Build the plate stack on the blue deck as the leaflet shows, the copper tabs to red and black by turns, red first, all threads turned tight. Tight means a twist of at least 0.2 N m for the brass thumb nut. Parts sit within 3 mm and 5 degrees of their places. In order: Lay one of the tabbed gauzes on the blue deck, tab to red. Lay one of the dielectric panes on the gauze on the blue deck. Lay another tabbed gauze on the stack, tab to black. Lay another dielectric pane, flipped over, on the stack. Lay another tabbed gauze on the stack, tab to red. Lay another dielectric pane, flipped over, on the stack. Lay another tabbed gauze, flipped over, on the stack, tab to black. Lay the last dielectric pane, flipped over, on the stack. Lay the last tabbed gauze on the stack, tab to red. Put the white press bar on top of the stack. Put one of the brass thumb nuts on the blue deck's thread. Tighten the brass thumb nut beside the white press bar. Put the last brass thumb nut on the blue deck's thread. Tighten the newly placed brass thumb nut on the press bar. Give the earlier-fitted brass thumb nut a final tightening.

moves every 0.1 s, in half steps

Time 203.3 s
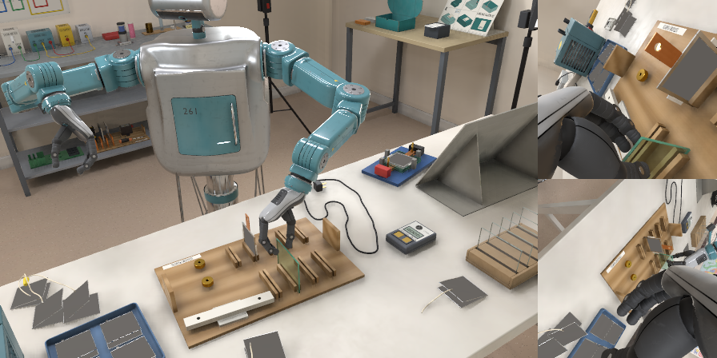C530 R375627499479569431592538509040t515520624i524575625m506575625e319608576 L499672470511597477590500544022t515472624i524435625m506435625e550619551

hold
Lt500497500i500502500m500503500
Lt500495500i500505500m500505500
Lm500505500
Lt500496500i500505500m500505500
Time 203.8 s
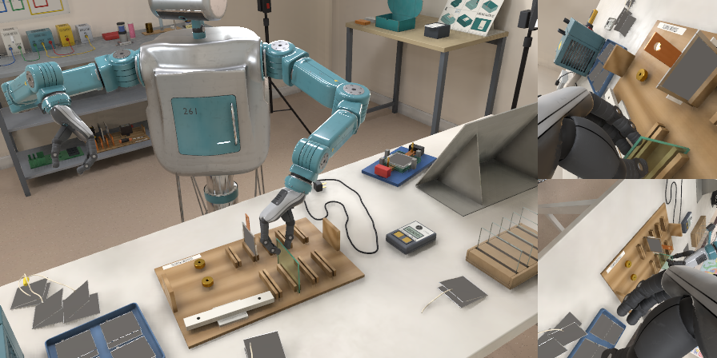C530 R375627499479569431592538509040t515520624i524575625m506575625e319608576 L499672470511597477590500544013t515467624i524439625m506439625e550619551

Lt500496500i500505500m500505500
Lt500496500i500505500m500505500
Lt500496500i500505500m500505500
Lt500496500i500505500m500505500
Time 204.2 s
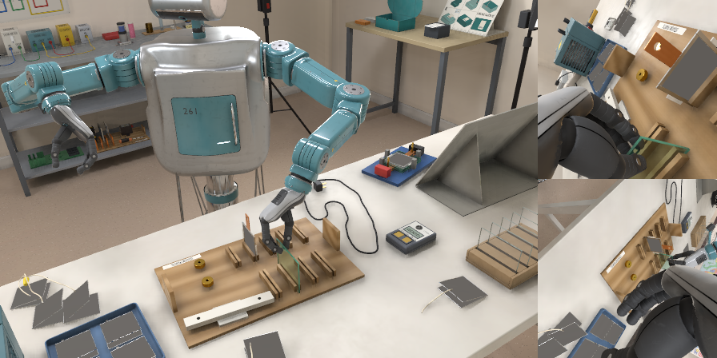C530 R375627499479569431592538509040t515520624i524575625m506575625e319608576 L499672470511597477590500544004t515463624i524445626m506445625e550619551

Lt500496500i500505500m500505500
Lt500499500i499501500m500501500
Lt501493497i498503498m499503498
Lt501485494i498506497m499506496
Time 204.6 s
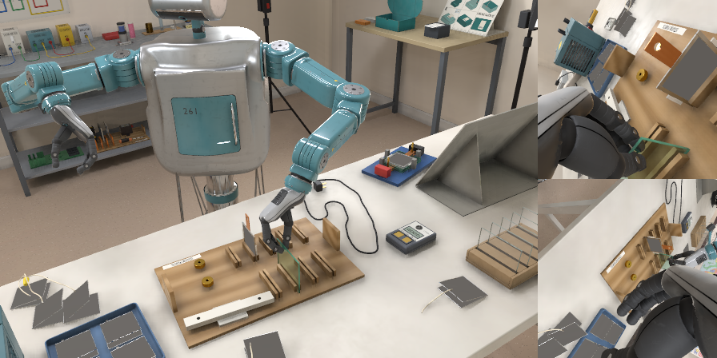C530 R375627499479569431592538509040t515520624i524575625m506575625e319608576 L499672470511597477590500544000t515462625i524447626m506447626e550619551

Lt502482492i498508496m499508495
Lt502483494
Li498508497
hold
Lm500508496
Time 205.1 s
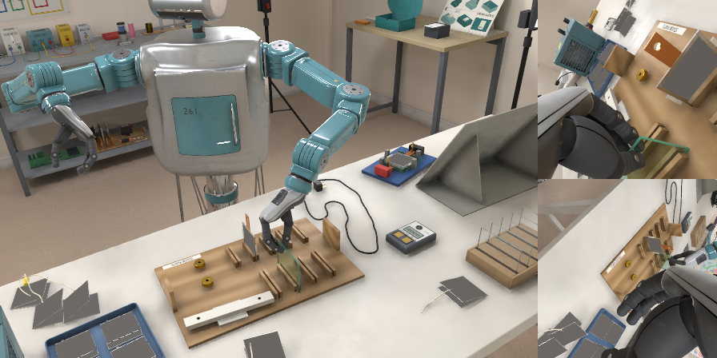C530 R375627499479569431592538509040t515520624i524575625m506575625e319608576 L499672470511597477590500544000t515460624i524447625m506447625e550619551

hold
L500498500
L500492500
L500484500
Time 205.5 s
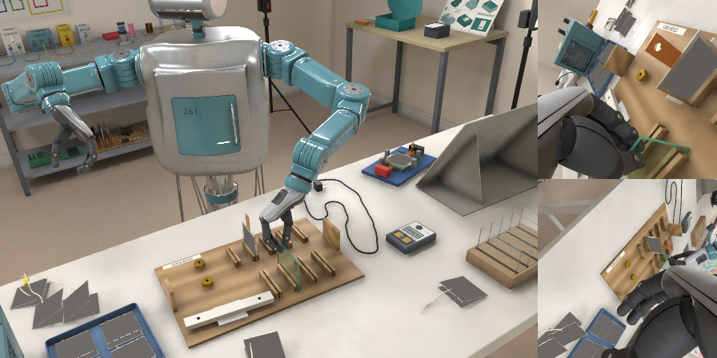C530 R375627499479569431592538509040t515520624i524575625m506575625e319608576 L499672470511597477590500544000t516460624i524447625m507447625e551618551

L500476500
L500466500500502498500
L500458502497504496500
L507454507493508495500
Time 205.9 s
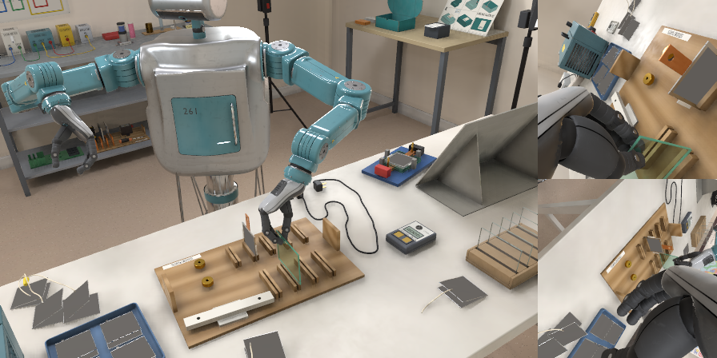C530 R375627499479569431592538509040t515520624i524575625m506575625e319608576 L499665470512596476590499543000t516460624i524447625m507447625e551616551

L514454514491514491500
L521454519486520488500
L526458524483524484500
L531460528481526485500
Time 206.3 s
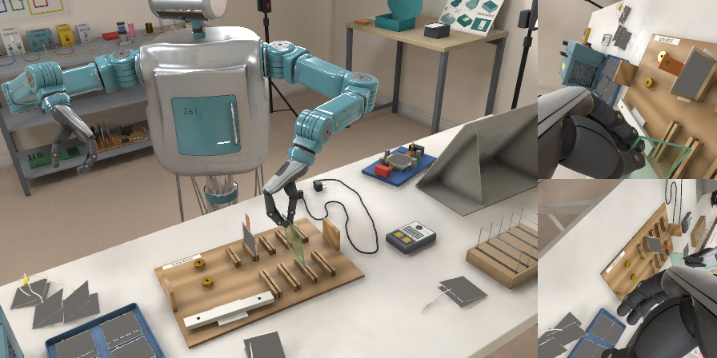C530 R375627499479569431592538509040t515520624i524575625m506575625e319608576 L503656473515593466594496533000t516460624i524447625m507447625e557612556

L535464531481528485500
L537468533481528483500
L539470532481528483500
L539470532481528483500
